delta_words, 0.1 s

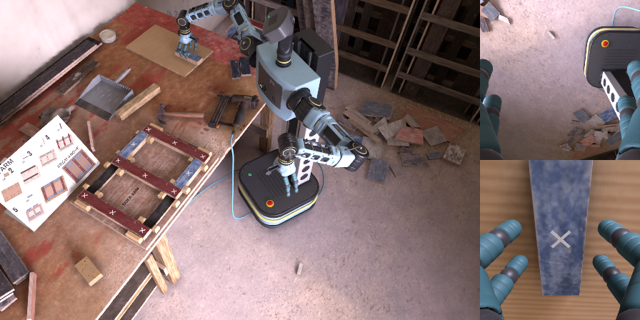R -316 1521 1887, 0 100 -1, -57 0 -82, 65, tips 19 -41 131, 19 41 131, -19 40 131, -19 -40 131. L 157 1339 875, 0 100 0, -49 0 87, 112, tips 19 66 131, 19 -66 131, -19 -66 131, -19 66 131. Base. Camera 2382, -1 81 59, 100 1 0

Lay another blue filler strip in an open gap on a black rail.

R right 1 down 19 away 1 tipaway 0 open 1t500500500i500500500m500500500r500500500 L right 0 B500500500
